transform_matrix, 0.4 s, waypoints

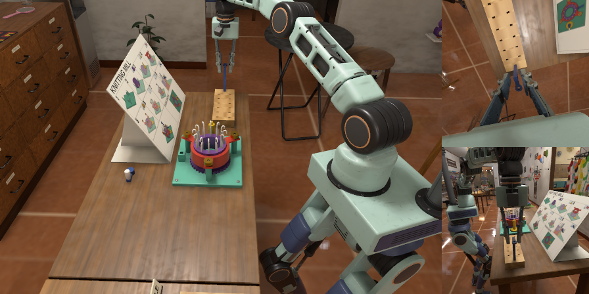R 150 -679 1000, 0 0 -100, 94 -34 0, 28. Base. Camera 532 463 1573, -24 -74 -63, -95 30 0
matrix: 0.343 0.939 -0.003 0.150 0.939 -0.343 0.000 -0.679 -0.001 -0.003 -1.000 1.000; gripper: 0.028
base: 0.000 0.000 0.000

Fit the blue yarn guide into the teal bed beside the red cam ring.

matrix: 0.343 0.940 -0.002 0.150 0.940 -0.343 -0.002 -0.680 -0.003 -0.002 -1.000 0.992
